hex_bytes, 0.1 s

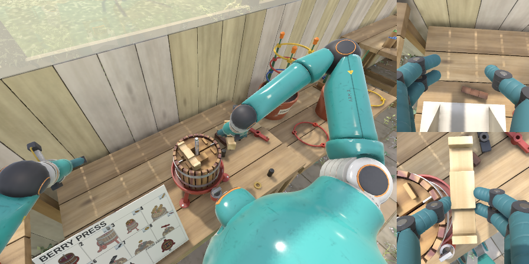R 124 590 494, -1 89 46, 100 -1 3, 25, tips 0 -21 144, 12 21 146, -12 21 146. L -406 492 286, -35 76 54, 84 0 55, 57, tips 0 37 145, 12 -36 146, -12 -37 147. Base. Camera 905, -1 75 66, 100 1 0

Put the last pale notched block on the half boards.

7F370C7D68AC7FF6ABEB18008008008008008008008008008008008008008008008C4800800800800800800800800800800800800
